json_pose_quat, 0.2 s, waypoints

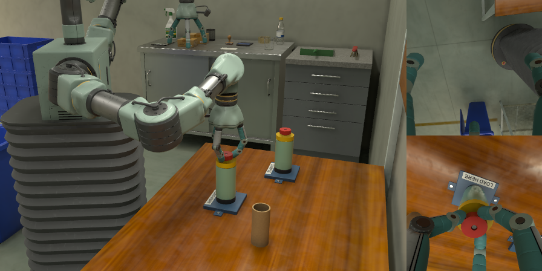R 467 -270 156, 0 0 -100, 58 81 0, 28, tips 0 -21 146, 21 2 145, -14 19 145. L 382 355 375, 0 0 -100, 0 -100 0, 142, tips 0 82 147, 71 -41 147, -71 -41 147. Base. Camera 342 -1356 635, 5 93 -36, 100 -6 -1
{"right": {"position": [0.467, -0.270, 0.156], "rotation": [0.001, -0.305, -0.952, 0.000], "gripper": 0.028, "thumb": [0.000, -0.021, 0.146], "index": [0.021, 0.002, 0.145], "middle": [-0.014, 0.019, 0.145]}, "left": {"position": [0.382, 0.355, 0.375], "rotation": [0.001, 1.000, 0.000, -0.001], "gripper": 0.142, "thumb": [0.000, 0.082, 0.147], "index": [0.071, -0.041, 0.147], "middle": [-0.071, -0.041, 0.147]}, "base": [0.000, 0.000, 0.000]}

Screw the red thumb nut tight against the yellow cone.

{"right": {"position": [0.468, -0.270, 0.155], "rotation": [0.002, -0.269, -0.963, 0.000], "gripper": 0.013, "thumb": [0.001, -0.006, 0.139], "index": [-0.002, 0.007, 0.136], "middle": [-0.004, -0.006, 0.135]}, "left": {"position": [0.382, 0.355, 0.374]}}
